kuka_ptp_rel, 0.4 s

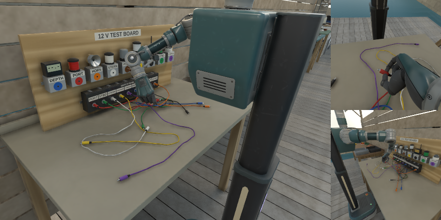R joints 89 30 -119 87 -59 82 95, 422 -129 121, -14 -42 -90, -77 62 -17, 0, tips 19 36 106, 19 56 108, 7 46 61, -11 44 54, -23 43 49. Torso joints 756. Base. Camera -169 574 557, 53 -71 -46, -78 -62 5

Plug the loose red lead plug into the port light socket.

PTP_REL {A1 2.60, A2 -11.04, A3 0.60, A4 -0.80, A5 -6.05, A6 5.10, A7 -9.22}
GRIP(0.0)
SET_thumb({thumb_x 0.8, thumb_y 2.6, thumb_z -2.4})
SET_index({index_x 0.9, index_y -2.4, index_z -2.5})
SET_middle({middle_x 0.0, middle_y 0.1, middle_z 1.0})
SET_ring({ring_x 0.3, ring_y -0.3, ring_z 1.0})
SET_little({little_x 0.6, little_y -0.9, little_z 1.2})
